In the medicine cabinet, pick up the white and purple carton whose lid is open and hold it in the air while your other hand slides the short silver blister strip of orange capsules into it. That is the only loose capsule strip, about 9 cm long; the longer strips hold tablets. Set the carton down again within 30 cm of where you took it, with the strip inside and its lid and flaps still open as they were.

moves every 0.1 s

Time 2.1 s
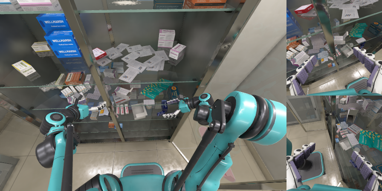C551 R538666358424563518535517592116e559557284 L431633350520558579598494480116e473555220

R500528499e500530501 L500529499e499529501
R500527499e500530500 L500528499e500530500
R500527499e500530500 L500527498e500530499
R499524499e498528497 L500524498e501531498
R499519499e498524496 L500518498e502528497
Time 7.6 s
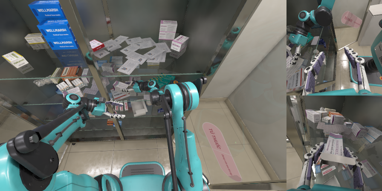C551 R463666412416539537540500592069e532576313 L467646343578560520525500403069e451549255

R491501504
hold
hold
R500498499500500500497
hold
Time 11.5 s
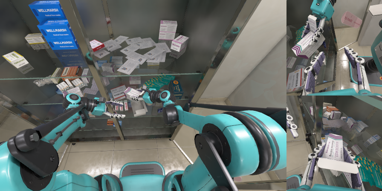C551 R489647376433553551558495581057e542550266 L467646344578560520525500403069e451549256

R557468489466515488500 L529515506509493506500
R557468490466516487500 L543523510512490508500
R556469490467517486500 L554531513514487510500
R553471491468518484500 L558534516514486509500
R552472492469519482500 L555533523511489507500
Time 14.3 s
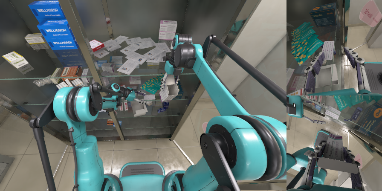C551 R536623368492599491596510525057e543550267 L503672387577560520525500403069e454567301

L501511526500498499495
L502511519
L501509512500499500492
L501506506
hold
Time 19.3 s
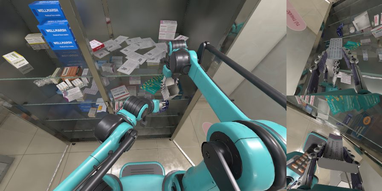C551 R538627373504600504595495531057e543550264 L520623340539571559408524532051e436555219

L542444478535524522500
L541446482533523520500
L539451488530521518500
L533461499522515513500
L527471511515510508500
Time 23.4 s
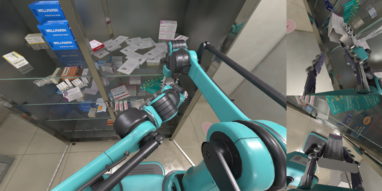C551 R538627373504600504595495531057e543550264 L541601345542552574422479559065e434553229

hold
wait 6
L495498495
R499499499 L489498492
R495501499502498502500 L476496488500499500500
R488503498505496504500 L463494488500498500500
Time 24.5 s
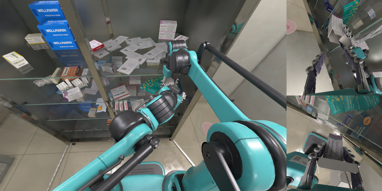C551 R538627373503600505595496532057e543549264 L537601343542552574422479559065e432554226

R476509498511491508500 L449490495500496500500
R464514497517487513500 L438487504499493500500
R454519497521484517500 L431483512500490500500
R449522497524482519500 L428481518500486500500
R446523497525481521500 L427478521501482500500
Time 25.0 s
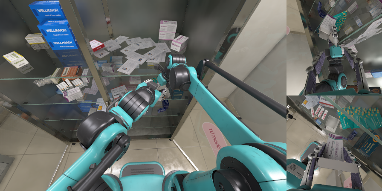C551 R523634373482595526587503548057e544548255 L513596347534553578416480550065e428560212

R445523497526480521500 L427477522501478500500
R443523498527481521500 L426477522501476500500
R440523499527483522500 L427477522501476501500
R436524501528486522500 L434480520501478501500
R432525503528489522500 L445483517501481501500
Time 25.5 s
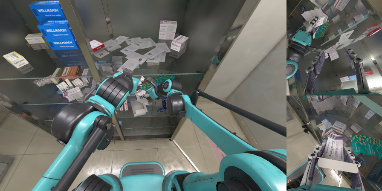C551 R500644373450572548573504569057e544548252 L487588355511552585405480525065e434562204

R432526506527490522500 L462488511
R435525510525490521500 L478493506500492500500
R446524522519489517500 L489496503
R458523536513487512500
R471522552507484507500 L499498500
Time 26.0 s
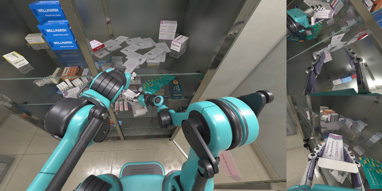C551 R479654381429543556562500579057e538553279 L479586357503552585403480516065e438561204

R479521563504483504500
R484519567502482502500
R484518565501483501500
R480515555500487500500
R474513544500491500500
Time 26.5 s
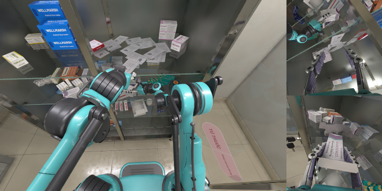C551 R471662405418540540543499590057e535568305 L479586357503552585403479516065e438561203

R471510531
R470509521
R476508512
R484508507
R491506503
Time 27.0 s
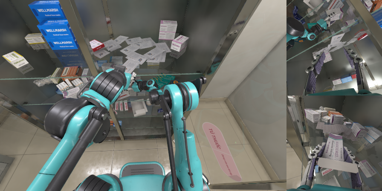C551 R462666412417540538541499591057e531576313 L479586357503552585403480516065e438562203

R496504501
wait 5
L501499499
hold
hold
R500499499500500500506
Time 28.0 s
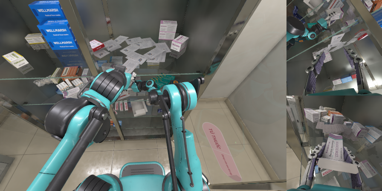C551 R461667413417540538541499591057e530577314 L479586357503552585403479516065e438561204

hold
hold
hold
R501498499500500500514
hold
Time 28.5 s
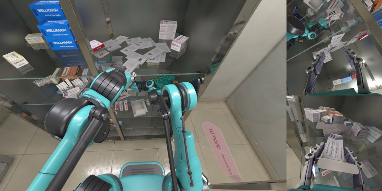C551 R461667413417540538541499591074e530577314 L479586357503552585403480516065e438561204

hold
hold
R501498499500500500503
R503498498
R508497495
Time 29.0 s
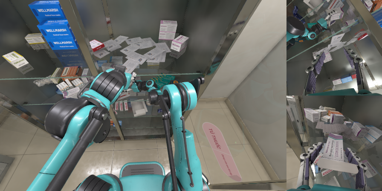C551 R461667413417540538541500591080e530577314 L479586357503552585403480516065e438561204

R515495492
R525493488
R535491483
R544489479
R552487476
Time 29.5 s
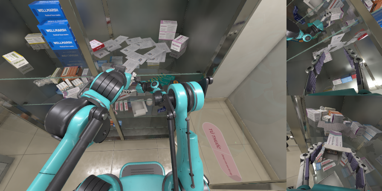C551 R471665408417540538541500591080e535573311 L479586357503552585403480516065e438561203

R555485475
R554485474
R547486477
R536489482
R523492489
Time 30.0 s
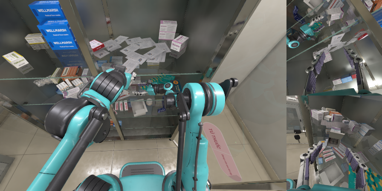C551 R490660400417540538541499591080e543567304 L479586357503552585403480516065e437561204

R512495494
hold
hold
hold
hold
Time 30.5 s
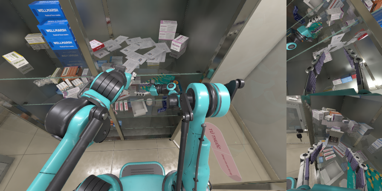C551 R493659398417540538541500591080e545566303 L479586357503552585403479516065e438561204

hold
hold
hold
hold
hold
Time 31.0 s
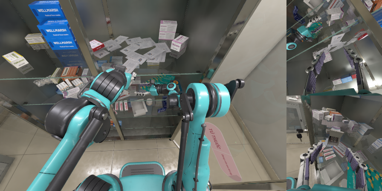C551 R493659398417540538541500591080e545566303 L479586357503552585403479516065e438561204

done
